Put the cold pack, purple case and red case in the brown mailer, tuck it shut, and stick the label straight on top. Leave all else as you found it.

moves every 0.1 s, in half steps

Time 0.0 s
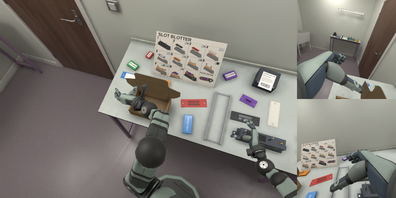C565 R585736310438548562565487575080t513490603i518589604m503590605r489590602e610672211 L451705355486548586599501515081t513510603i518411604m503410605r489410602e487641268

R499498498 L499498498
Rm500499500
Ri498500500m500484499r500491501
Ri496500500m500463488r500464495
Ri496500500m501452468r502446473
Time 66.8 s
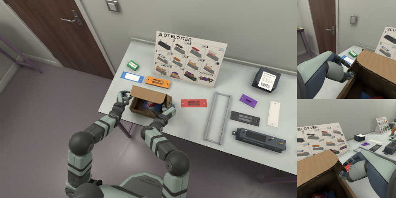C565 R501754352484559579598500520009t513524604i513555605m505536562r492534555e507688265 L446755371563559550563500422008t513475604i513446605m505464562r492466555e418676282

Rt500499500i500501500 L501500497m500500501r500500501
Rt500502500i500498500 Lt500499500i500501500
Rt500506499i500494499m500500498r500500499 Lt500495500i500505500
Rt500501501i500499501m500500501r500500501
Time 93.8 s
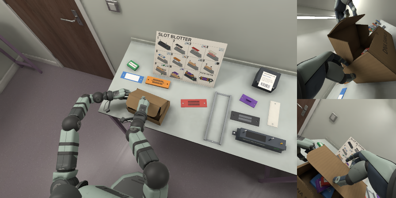C565 R467746351494590544532460586038t515505605i513575605m505537562r491534555e488678254 L443775376564576514426565484017t512480605i512439606m506464562r492467555e378725317

R505508502488522506500t498499500i500499500 L504514498
R505516504487516505500 L502516499i500505500
R505522504492506502500t498503500i500497500 Li501506499
R506526504500500500500t499504500i500496500 Li501507499
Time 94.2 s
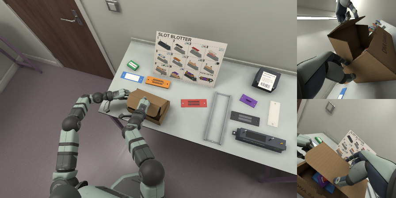C565 R467749351495593537542468585039t514504605i513575605m505537562r491534555e485680257 L443775376565575514426566484017t512480605i512438606m506464562r492467555e378726317

R505530502510500497500t499510500i500490500m500500499r500500499 Li501508499
R504530498521500492500t499508500i500492500m500500498r500500498 L504514498i501509499
R500528496529500485500t499508500i500492500m500500497
R500524496532500484500t500507500i501494500r500500498 Li501509499
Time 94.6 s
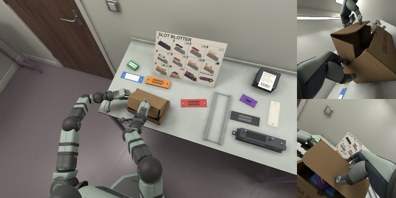C565 R468754351501587549540455580031t513509605i513569605m505537561r491534554e482682260 L443775376564575514426566484017t512480605i512438606m506464562r492467555e378726317

R502522495530500485500t500508500i501493500e466528526 Li501510499
R501522493527500486500t500508499e480534531
R498524492523500488500i500493500e489542535 Li502511498
R498528492519500493500e490544534 Li502512498
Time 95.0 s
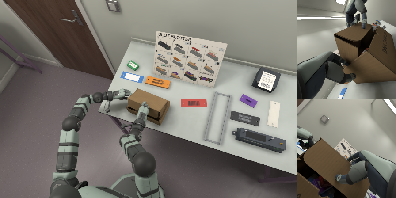C565 R468758350510575566534436569026t514513604i513567605m505537559r491534553e477689266 L443775376565575514427566484017t512480605i512439606m506464562r492467555e378726317

R497528490514500493500e489542531
R498526492509500495500e493536526 Li502512498
R499522494505500497500e499530521 Li502513498
R499518494504500498500m500500499r500501499e502528517
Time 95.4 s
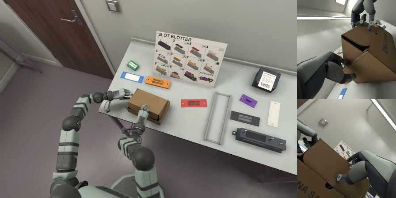C565 R467762349512569571531430564024t513514604i513565605m505537559r491534553e475696271 L443775376565575514427566484017t512480605i512439606m506464562r492467555e378726317

R500516496t500503500i500496500r500500499e506522512 Li502513497
R502508495489500505500t500501500i500499500m500500499r500500499e524498499 Li502513497
R500502496479500511500t500499500i500501500m500500501r500499501e537474485 L503514496i502514497
R499498494473500514500m500500501 L503498496
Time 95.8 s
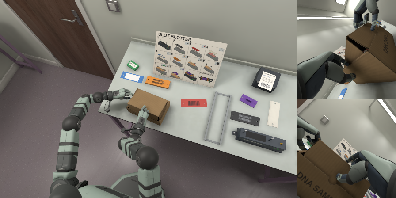C565 R466765348510574566534435568024t513515604i513566605m505537558r491534552e480695271 L443775377565575514427566484016t512480605i513440605m506464562r492467555e378726317

R497500490473500514500t500497500i500501500r500500501 L501482497e491480496
R496498488475500513500 L495470498
R495498489477498512500t500496500i500502500 L488464499
R497498490486498507500t500493500i500504500m500500501r500500501 L493474499i498493502
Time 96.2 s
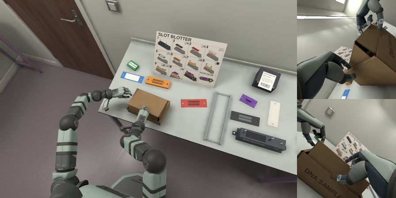C565 R465765346502586551539452579029t513512604i513572605m505537559r491534553e487690267 L442770377563576513425565484010t512480605i514453603m506464562r492467555e376721316

Rt500490500i500507500m500500502r500500502 Li498489502
R501500497i500506500m500500502
Rm500500502r500500502 Li499494501
Ri500501500
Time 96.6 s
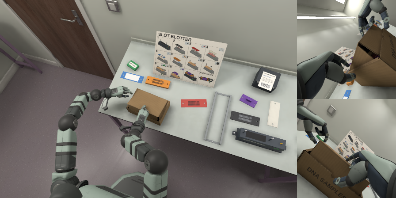C565 R465765345501587549539455580041t513503604i513578605m505537561r491534554e488690266 L442769377563576513425564484014t512480605i513443605m506464562r492467555e376720316

Ri500498500
Rt499500500
R503498496
R503498496
R503498496
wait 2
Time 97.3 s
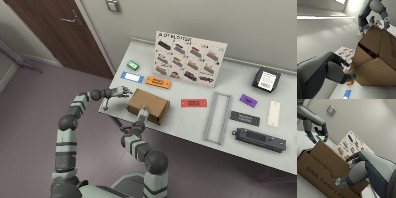C565 R465765345501587549539455580042t512502604i513577605m505537562r491534555e488690266 L442769377563576513425564484015t512480605i512442605m506464562r492467555e376720316

R499508494 L491490500
R497520490 L482482505
R495526489 L477480507
R495530491 L480482506
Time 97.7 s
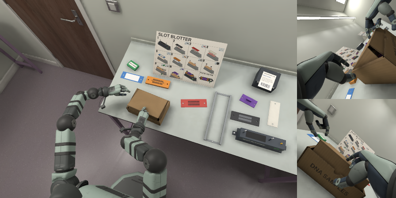C565 R464768344501587549539454580043t512502604i513579605m505537562r491534555e487691267 L438766379563576513425564484015t512480605i512442605m506464562r492467555e374721316

R499528494i500497500 L490488503
R500526496i500496500
R500522496
R501520497i500496501
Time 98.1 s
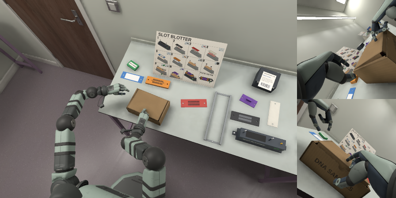C565 R464774344501587549539454580042t512502604i512577605m505537562r491534555e485694270 L437765380563576513425564484015t512480605i512442605m506464562r492467555e373721316

R501520497
R501518497
R501512497
R501502497
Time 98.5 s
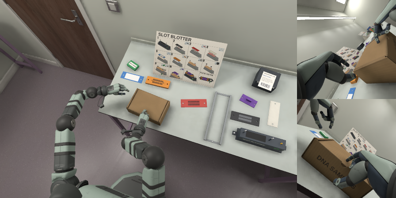C565 R464776344501587550539454580042t512502604i512577605m505537562r491534555e485696271 L437765380563576513425565484015t512480605i512442605m506464562r492467555e373721316

R501492497i501497500
R502476499
R501458497
R500448496i500501500
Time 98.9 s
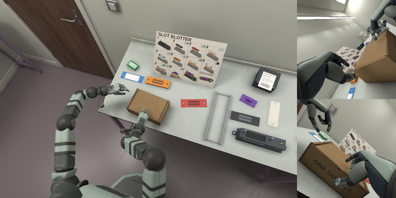C565 R464771344501587549539454580040t512502604i513574605m505537562r491534555e486693269 L437765380563576513425564484015t512480605i512442605m506464562r492467555e373721316

R502464495i499502500
hold
Ri500502500
hold
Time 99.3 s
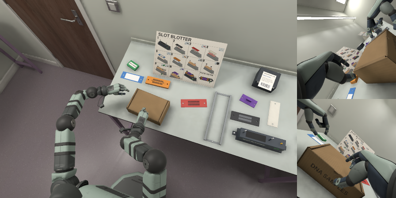C565 R464768344501587549539455580041t512502604i512576605m505537562r491534555e486690267 L437765380563576513425564484015t512480605i512442605m506464562r492467555e373721316

hold
hold
R508476494502504504500t501504500i500497500 L477494482489494501500t500502500i500498500
R517458494503508510500t501508500i500493500 L453492470477490503500t500504500i500496500
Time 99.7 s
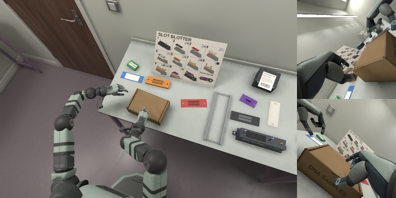C565 R465765343500587550542455579039t513504604i513575605m505537562r491534555e487689266 L433765378562577510426563477016t512481605i512441606m506464562r492467555e372718316

R528466488505516518500t500511500i500490500 L441488463472486503500
R539484484506522524500t500512500i500489500 L439490464471486504500
R546496485506524526500t500510500i500489500 L440490466468486503500
R547500487508524525500t500503500i500495500 L440492466470486502500
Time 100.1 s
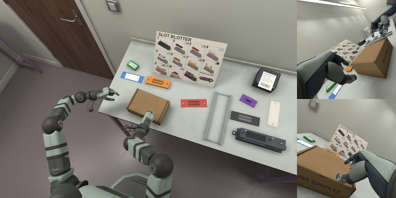C565 R472761341494584553558460570022t513515604i513564606m505537562r491534555e493687263 L421763371561580501428555458021t512484605i512438606m506464562r492467555e365707311

R547500487508524525500t500506500i500492499r500500499 L439492464471486504500
R545500486506524526500t500498500i500498500r501500500 L439492464469486505500
R545500484506524526500t500501500i500496500r501500500 L439490464468486503500
R545500484506524526500t500501500i499500500r500500501e538512494 L440490466470486502500
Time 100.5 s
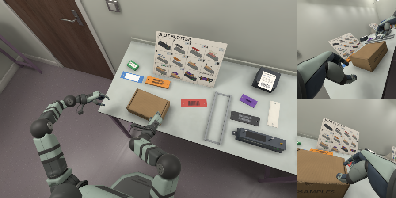C565 R483761338488579560579471554018t513517604i513559605m505537562r492534555e499688262 L406761363560579487434540437021t512484605i512438606m506464562r492467555e358698305

R546500485506524526500t501512498i501489497m500500499r500500499 L441492467471486504500
R545500486506524526500t500501500i500499500m500500501r499500500 L440492466469486505500
R544500484506524526500t500501500 L440492466471486504500
R544500484506524526500 L440492466470486502500
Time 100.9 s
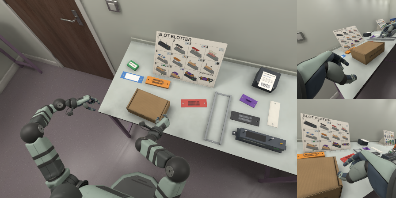C565 R493761336484573567592487537012t513521604i513556605m506537562r491534555e507690259 L392760355560576475441521422021t512484605i512438606m506464562r492467555e352693299

R545500486508524525500 L440492466470488502500
R545502486508524525500 L440492466471488504500
R545502486506524526500 L441492467471486504500
R544500484506524526500 L449494470474488502500
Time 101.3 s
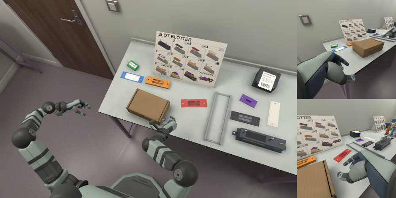C565 R501762334483566573598502521013t513521604i513557605m506537563r491534555e515691256 L380758349562571466448504414021t512484605i512438606m506464562r492467555e346691293

R544500484506524526500 L472496481486494503500
R544500484506524526500 L492498493
R545500486506524526500 L502498499498500501500
R545500486508524525500
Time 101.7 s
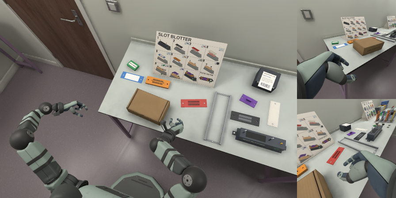C565 R512762331485558580597523501013t513521604i513557605m506537563r491534555e522693251 L376758347562569463451497413021t512484605i512438606m506464562r492467555e344690291

R543500487508524525500
R542500485506524526500
R544500484506524526500
R545498486507524528500e536520473
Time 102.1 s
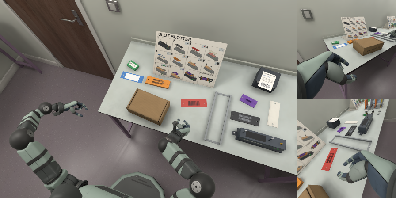C565 R522762328490551586589542485013t513521604i513557605m506537563r491534555e529695246 L376758347562569463451497413021t512484605i512438606m506464562r492467555e344690291

R545500486507524528500e534522474
R544500484508524525500
R542500485508524525500
R542500485506522526500
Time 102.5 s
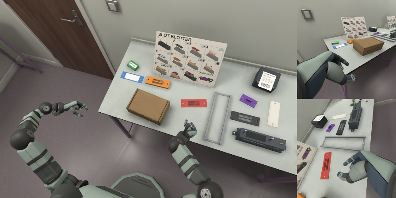C565 R531762326496544590575560473013t513521604i513557605m506537563r491534555e536699239 L376758347562569463451497413021t512484605i512438606m506464562r492467555e344691291

R542500485506522526500
R545500486506524526500
R543500487506524526500
R543498487506524526500
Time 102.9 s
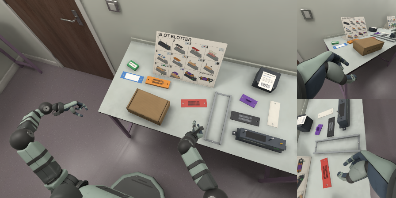C565 R541762323504540592556575465013t513521604i513557605m506537563r491534555e541702233 L376758347562569463451497413021t512484605i512438606m506464562r492467555e344690291

R540498486506524526500
R540500486508524525500
R543500487508524525500
R543500487506524526500
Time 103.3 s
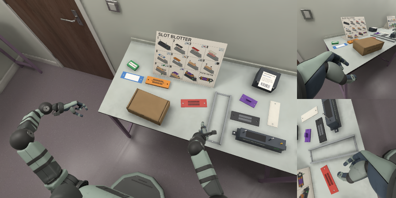C565 R551762321514536592533586461013t513521604i513557605m506537563r491534555e544706228 L376758347562569463451497413021t512484605i512438606m506464562r492467555e344691291

R543498487506524526500
R540498486506524526500
R540498486506524526500
R543500487508524525500
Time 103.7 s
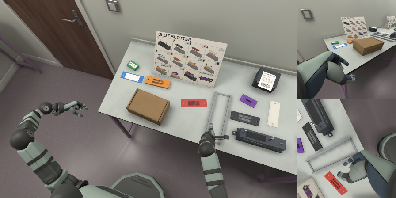C565 R560762318524535590507592462013t513521604i513557605m506537563r491534555e546709224 L376758347562569463451497413021t512484605i512438606m506464562r492467555e344691291

R543500487508524525500
R541498488506524526500
R541498488507524528500
R537498488507522523500
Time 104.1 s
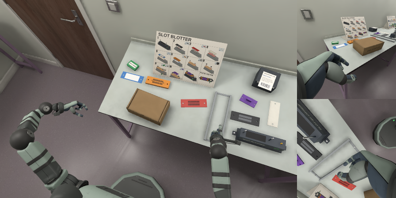C565 R570762316533536587482593468013t513521604i513557605m506537563r491534555e548712221 L376758347562569463451497413021t512484605i512438606m506464562r492467555e344691291

R522498491505512513500
R507498496
hold
R499498498500500500500
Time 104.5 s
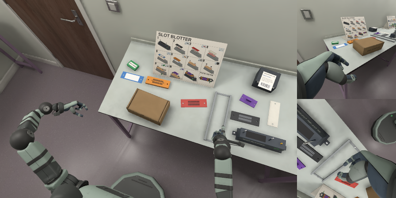C565 R572762315535536587477593470013t513521604i513557605m506537563r491534555e548712220 L376758347562569463451497413021t512484605i512438606m506464562r492467555e344691291

hold
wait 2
R497500499
L497500499
hold
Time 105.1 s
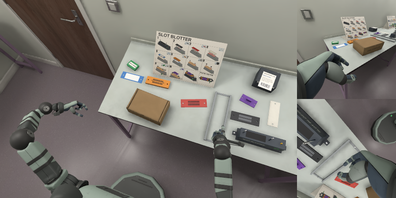C565 R572762316535536587477593470013t513521604i513557605m506537563r491534555e548712221 L376758347562569463451497413021t512484605i512438606m506464562r492467555e344691292

hold
hold
hold
B503496501
B509489503
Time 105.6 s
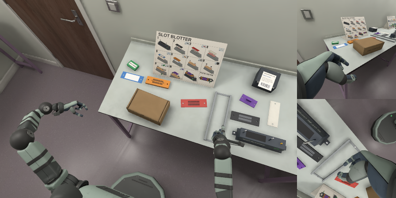C565 R572761316535536587478593470013t513521604i513557605m506537563r491534555e549712221 L376758347562569463451497413021t512484605i512438606m506464562r492467555e344691292

L504498498 B515480505
B521473507
B526466508
B531460510
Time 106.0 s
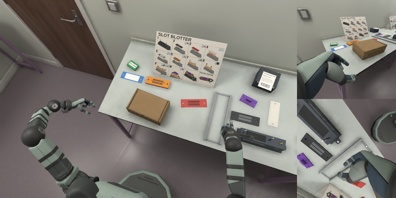C565 R586762325533536587478593470013t513521604i513557605m506537563r491534555e562712228 L389758352563569464453497412021t512484605i512438606m506464562r492467555e357691295

B534456511
R498496496 B537453512
B539450513
B541447514
